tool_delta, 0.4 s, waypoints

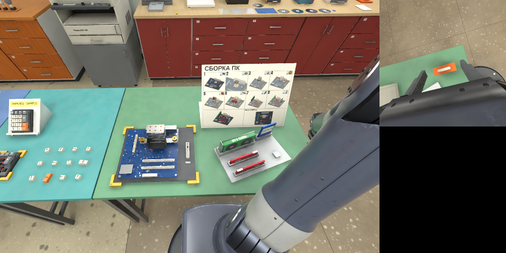R 491 568 304, 48 88 3, 5 0 -100, 86. Base. Head 0 52. Camera 689, 0 79 62, 100 0 0

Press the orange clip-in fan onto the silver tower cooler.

R498500504500500500500 B500500500
